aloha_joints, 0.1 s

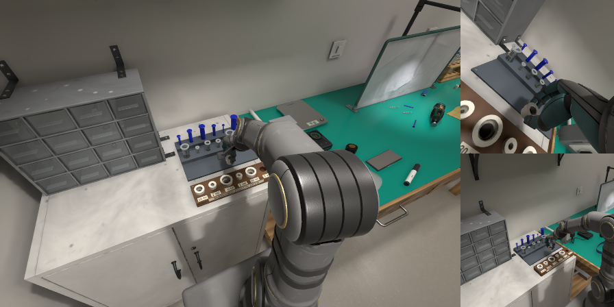R joints 27 -1 11 125 22 21 -31, 461 -74 77, 0 0 -100, 100 -5 0, 22, tips 13 21 104, 20 56 106, 6 56 106. Torso joints 537. Base. Head -24 46. Camera 13 126 603, 63 -28 -72, -41 -91 0
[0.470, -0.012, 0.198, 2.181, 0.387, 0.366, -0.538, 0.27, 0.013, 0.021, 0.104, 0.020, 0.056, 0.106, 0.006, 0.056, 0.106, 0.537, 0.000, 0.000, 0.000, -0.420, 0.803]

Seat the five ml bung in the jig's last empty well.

[0.563, -0.023, 0.067, 2.188, 0.644, 0.471, -0.971, 0.09, 0.013, 0.028, 0.103, 0.019, 0.053, 0.105, 0.006, 0.052, 0.104, 0.537, 0.000, 0.000, 0.000, -0.420, 0.802]
